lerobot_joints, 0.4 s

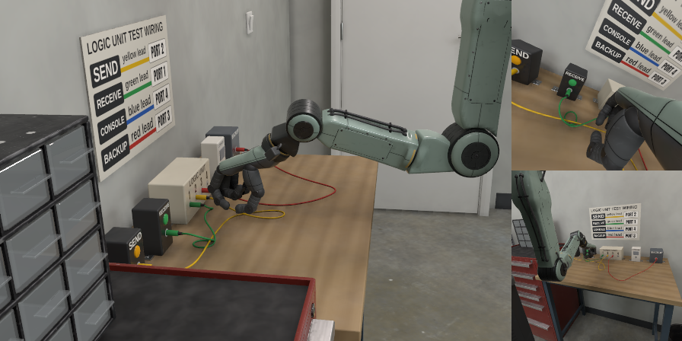R joints -34 -3 112 -16 -66 33, 518 259 921, 12 15 -98, 99 7 13, 5, tips 22 39 129, 24 73 130, 8 52 89, -13 48 80. Torso joints 749. Base. Camera -229 1215 1438, 55 -77 -33, -82 -57 -4
{"j1.pos": -34.1, "j2.pos": -2.9, "j3.pos": 111.5, "j4.pos": -16.0, "j5.pos": -66.3, "j6.pos": 32.8, "grip.pos": 4, "thumb_x.pos": 22.1, "thumb_y.pos": 39.3, "thumb_z.pos": 128.5, "index_x.pos": 24.0, "index_y.pos": 73.4, "index_z.pos": 130.4, "middle_x.pos": 8.3, "middle_y.pos": 52.4, "middle_z.pos": 89.2, "ring_x.pos": -13.3, "ring_y.pos": 48.4, "ring_z.pos": 79.7, "t1.pos": 748.7, "forward.pos": 0.0, "left.pos": 0.0, "turn_left.pos": 0.0}

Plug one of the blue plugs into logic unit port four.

{"j1.pos": -28.5, "j2.pos": -2.8, "j3.pos": 111.7, "j4.pos": 11.7, "j5.pos": -67.1, "j6.pos": -3.8, "grip.pos": 4, "thumb_x.pos": 21.9, "thumb_y.pos": 39.5, "thumb_z.pos": 128.5, "index_x.pos": 23.3, "index_y.pos": 73.3, "index_z.pos": 130.2, "middle_x.pos": 8.2, "middle_y.pos": 52.5, "middle_z.pos": 89.4, "ring_x.pos": -13.3, "ring_y.pos": 48.4, "ring_z.pos": 79.9, "t1.pos": 748.7, "forward.pos": 0.0, "left.pos": 0.0, "turn_left.pos": 0.0}
